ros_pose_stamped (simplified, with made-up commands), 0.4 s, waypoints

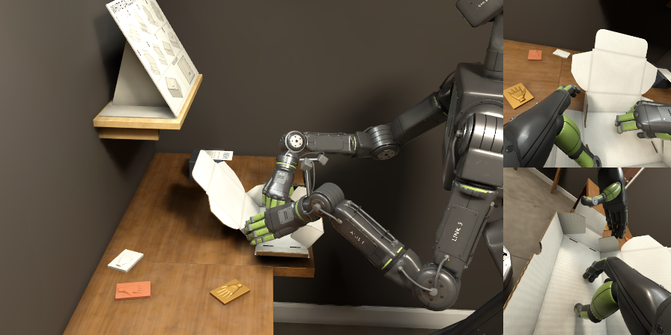R 508 -22 817, 2 0 -100, 9 100 0, 50, tips 15 14 124, 24 79 125, 6 79 125, -10 40 66, -21 39 59. L 480 123 885, 17 -71 -68, -89 -41 20, 96, tips 15 36 106, 21 -129 107, 4 -130 108, -12 -130 105, -31 -125 83. Base. Camera 205 1295 1593, 26 -87 -42, -95 -30 3
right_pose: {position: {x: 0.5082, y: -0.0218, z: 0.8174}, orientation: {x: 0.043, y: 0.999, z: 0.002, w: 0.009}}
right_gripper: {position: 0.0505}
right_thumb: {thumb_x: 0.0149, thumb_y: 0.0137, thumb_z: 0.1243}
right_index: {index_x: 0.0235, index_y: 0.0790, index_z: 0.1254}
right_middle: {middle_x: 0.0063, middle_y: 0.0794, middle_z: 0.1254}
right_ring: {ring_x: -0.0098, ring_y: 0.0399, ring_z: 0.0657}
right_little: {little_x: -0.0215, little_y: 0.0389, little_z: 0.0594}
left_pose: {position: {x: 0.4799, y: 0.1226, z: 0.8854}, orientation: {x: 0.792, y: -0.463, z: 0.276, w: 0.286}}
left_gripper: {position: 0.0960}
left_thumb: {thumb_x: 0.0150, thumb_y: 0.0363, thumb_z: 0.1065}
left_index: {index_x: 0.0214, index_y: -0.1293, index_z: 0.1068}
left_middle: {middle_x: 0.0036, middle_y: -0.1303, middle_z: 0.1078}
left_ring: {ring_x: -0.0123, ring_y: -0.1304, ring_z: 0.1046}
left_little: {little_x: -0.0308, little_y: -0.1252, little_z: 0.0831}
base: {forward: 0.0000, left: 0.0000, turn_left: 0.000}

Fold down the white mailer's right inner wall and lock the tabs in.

right_pose: {position: {x: 0.5056, y: -0.0229, z: 0.8040}, orientation: {x: 0.042, y: 0.999, z: 0.005, w: 0.006}}
right_gripper: {position: 0.0354}
right_thumb: {thumb_x: 0.0149, thumb_y: 0.0227, thumb_z: 0.1240}
right_index: {index_x: 0.0235, index_y: 0.0773, index_z: 0.1256}
right_middle: {middle_x: 0.0068, middle_y: 0.0800, middle_z: 0.1259}
right_ring: {ring_x: -0.0098, ring_y: 0.0401, ring_z: 0.0657}
right_little: {little_x: -0.0212, little_y: 0.0392, little_z: 0.0601}
left_pose: {position: {x: 0.4750, y: 0.0949, z: 0.8803}, orientation: {x: 0.792, y: -0.463, z: 0.276, w: 0.288}}
left_thumb: {thumb_x: 0.0152, thumb_y: 0.0360, thumb_z: 0.1067}
left_index: {index_x: 0.0213, index_y: -0.1294, index_z: 0.1067}
left_middle: {middle_x: 0.0036, middle_y: -0.1304, middle_z: 0.1078}
left_ring: {ring_x: -0.0123, ring_y: -0.1299, ring_z: 0.1050}
left_little: {little_x: -0.0309, little_y: -0.1249, little_z: 0.0832}
